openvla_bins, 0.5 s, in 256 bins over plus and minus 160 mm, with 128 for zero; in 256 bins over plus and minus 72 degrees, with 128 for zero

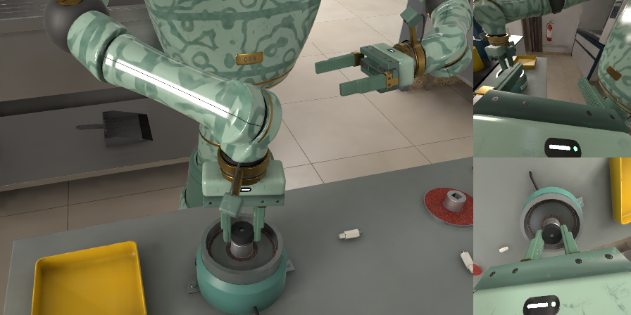R 8 113 702, -1 79 61, -100 2 -4, 34. L 170 -140 809, -97 24 -9, -19 -46 87, 110. Camera 620, 1 -80 -61

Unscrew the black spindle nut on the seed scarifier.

128 128 128 129 49 67 55 128 128 128 128 128 128 255
